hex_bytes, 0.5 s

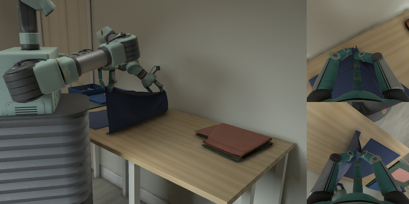R -208 291 1291, 0 100 -1, -73 1 68, 0, tips 0 -12 148, 4 3 148, -5 3 149. L 56 383 1615, 72 68 18, 56 -40 -73, 9, tips 0 -4 139, 12 -12 149, -13 -11 149. Base. Camera 519, 0 27 96, 100 -1 0

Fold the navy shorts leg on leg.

8098087FE7DA8007FFA988008008008008008008008008008027FD7FE800800800FFF800800800800800800800800800800800800
